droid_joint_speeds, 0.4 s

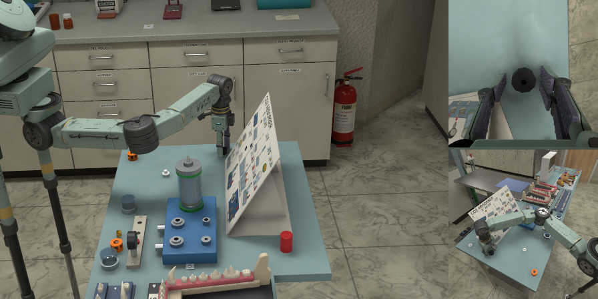R joints 14 97 -86 82 -84 95 -114, 742 270 24, 0 0 -100, -5 100 0, 54. Torso joints 612. Base. Camera 1231 -1505 1090, -23 83 -50, 97 24 -3

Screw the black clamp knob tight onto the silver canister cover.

[0.00, 0.00, 0.00, 0.00, 0.00, 0.00, 0.00, 0.74, 0.000, 0.000, 0.000, 0.000]
